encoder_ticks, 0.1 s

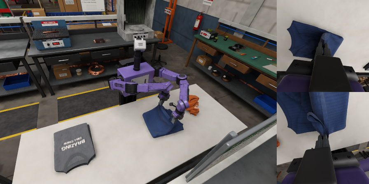R joints 118 -3 76 90 -31 -99 124, 376 99 999, -1 -11 -99, -14 -98 11, 5. L joints 101 21 84 69 72 105 -168, 593 70 1000, 0 -11 -99, -4 -99 11, 8. Torso joints 727. Base. Camera 974 -574 1909, -62 41 -67, 50 86 7
3389,2018,2913,3073,1698,918,3464,5,3197,2283,3000,2831,2866,3242,137,8,727,0,0,2048

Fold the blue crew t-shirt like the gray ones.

3437,2079,2932,3116,1763,864,3472,0,3234,2232,3012,2789,2879,3282,136,7,727,0,0,2048
